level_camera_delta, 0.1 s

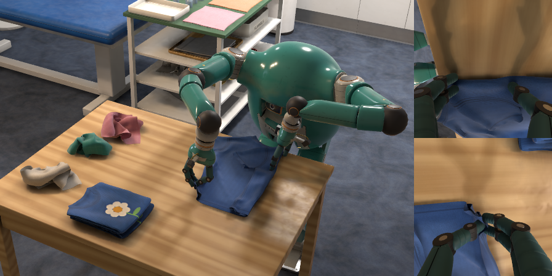R -6 1146 1488, -15 99 3, -88 -14 45, 0, tips 0 -5 142, 12 6 145, -12 7 145. L 279 1177 1671, -17 98 12, -45 4 -89, 83, tips 0 51 145, 12 -50 147, -12 -49 147. Base. Camera 1978, 1 55 84, 100 -2 0

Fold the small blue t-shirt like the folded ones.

R513496493500500507500t500519489i500481491m500481491 L500502500501500499499t500499500i500500500m500500500
